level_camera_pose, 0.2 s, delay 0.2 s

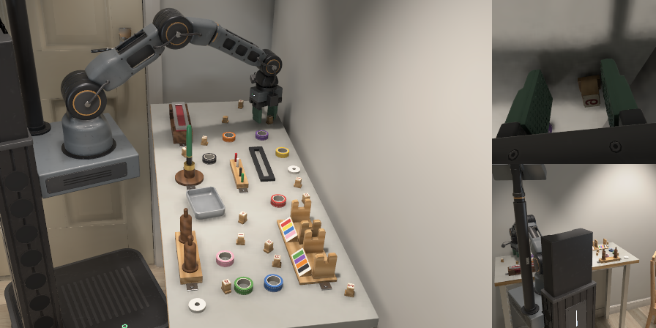R 102 856 1718, 0 100 0, 84 0 55, 48. Base. Camera 1729, 2 52 85, 100 -5 0
R526714679500600500584500555048 B500500500

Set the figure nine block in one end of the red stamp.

R526714679500600500584500555000
